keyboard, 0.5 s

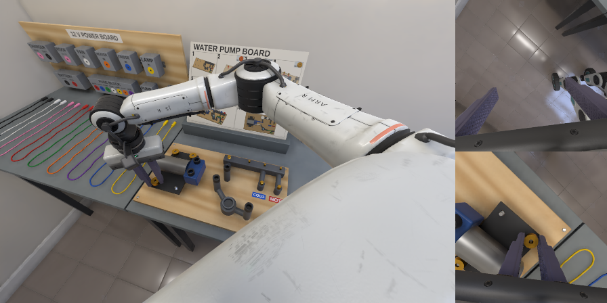R -237 459 275, 0 100 0, -95 0 -31, 25. L -502 242 -103, 0 100 0, 83 0 56, 128. Base. Head -34 49. Camera 512, 0 75 66, 100 0 0

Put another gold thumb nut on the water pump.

R> e62 x24
